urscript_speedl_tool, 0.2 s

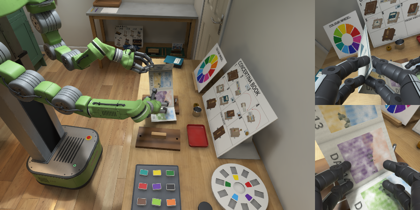R 27 678 745, 36 53 77, 90 0 -43, 50, tips 18 -33 147, 18 33 146, -18 33 146, -18 -32 147. L -26 502 823, 88 43 18, -2 42 -91, 0, tips 18 8 147, 18 -4 145, -18 -10 146, -18 2 145. Base. Camera 1539, 2 68 73, 100 -3 0

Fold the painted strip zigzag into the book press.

speedl(in_tool([-0.011, 0.136, -0.116, -0.28, -0.29, 0.19]), a=5) # right
rq_move(154) # right
set_thumb([0.000, 0.000, 0.000]) # right
set_index([0.000, 0.000, 0.000]) # right
set_middle([0.000, 0.000, 0.000]) # right
set_ring([0.000, 0.000, 0.000]) # right
speedl(in_tool([-0.003, 0.041, 0.002, 0.14, 0.01, 0.21]), a=5) # left
rq_move(254) # left
set_thumb([0.001, -0.005, -0.007]) # left
set_index([0.000, 0.000, 0.000]) # left
set_middle([0.000, 0.000, 0.000]) # left
set_ring([0.000, -0.009, -0.004]) # left
set_base([0.000, 0.000, 0.00])
